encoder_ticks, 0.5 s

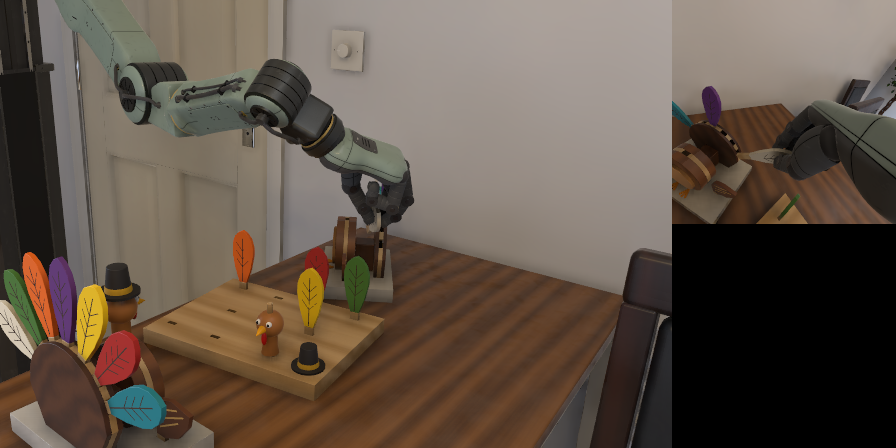R joints 34 52 51 46 -86 -41, 766 -244 181, 2 37 -93, 95 29 14, 1, tips 19 45 149, 32 64 150, 8 66 149, -14 51 67. Torso joints 635. Camera 925 -1183 477, -22 92 -32, 97 24 4
2432,2642,2627,2570,1074,1576,1,19,45,149,32,64,150,8,66,149,-14,51,67,635

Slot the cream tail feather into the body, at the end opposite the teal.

2422,2670,2496,2574,1149,1598,0,22,65,142,29,53,145,7,58,146,-14,51,67,635
